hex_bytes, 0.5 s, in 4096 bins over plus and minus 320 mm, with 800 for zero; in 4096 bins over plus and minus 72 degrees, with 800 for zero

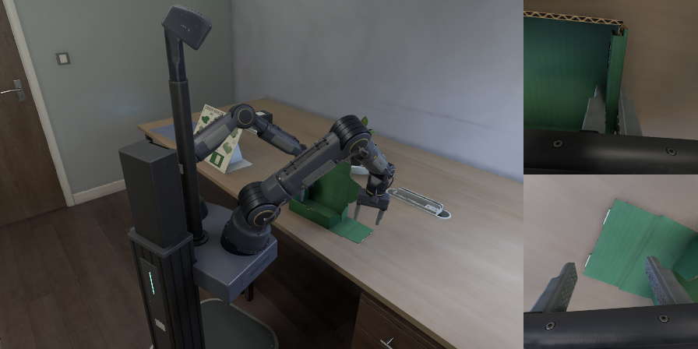R 407 765 1089, -8 99 7, -96 -9 26, 72. L 172 816 1325, 0 100 0, -71 0 71, 9. Base. Camera 848, 0 46 89, 100 0 0

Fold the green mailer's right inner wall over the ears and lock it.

8926EE886871812A3557E801800819800800800FFF800800800
